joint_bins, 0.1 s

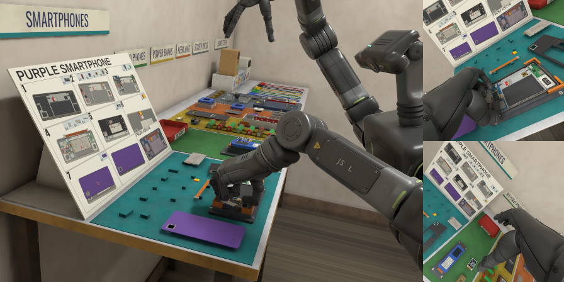R joints 160 23 -85 66 -82 105 -136, 529 -130 341, 0 0 -100, 100 0 0, 96, tips 15 -12 123, 21 106 124, 4 106 125, -13 107 122, -28 104 102. L joints 127 65 -91 116 86 -65 44, 542 213 22, -1 -17 -99, -97 25 -4, 16, tips 17 -25 106, 18 -67 109, 7 -44 64, -10 -43 57, -22 -41 52. Torso joints 95. Base. Camera 601 900 386, 0 -95 -32, -100 -3 9

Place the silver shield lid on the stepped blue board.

128 128 128 128 128 128 128 255 128 128 128 128 128 128 128 128 128 128 128 128 128 128 128 130 125 128 127 134 120 132 44 128 128 128 128 128 128 128 128 128 128 128 128 128 128 128 128 128 128 128
